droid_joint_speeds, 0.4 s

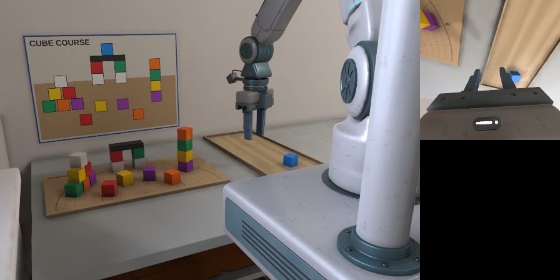R joints 28 36 25 114 -26 35 -6, 517 -61 106, 0 0 -100, 37 -93 1, 44. Torso joints 537. Base. Camera -318 469 382, 87 -41 -29, -43 -90 -1

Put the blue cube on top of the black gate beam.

[0.38, 0.13, -0.09, 0.06, -0.12, -0.20, -0.11, 0.60, -0.001, 0.000, 0.000, 0.000]
